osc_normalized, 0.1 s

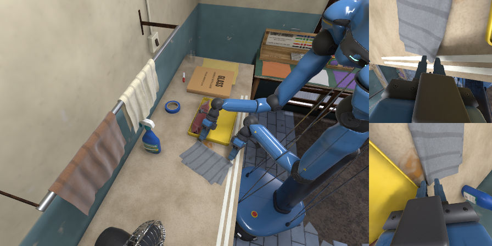R 548 -4 897, 24 46 -86, 39 76 51, 21. L 363 93 897, 24 46 -86, -40 -76 -51, 21. Base. Camera 468 723 1845, 17 -64 -75, -97 -25 -1

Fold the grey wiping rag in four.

[0.025, -0.005, 0.047, -0.084, 0.047, 0.014, 0.55, 0.017, -0.003, 0.050, -0.094, 0.049, -0.001, 0.55, 0.000, 0.000, 0.000]
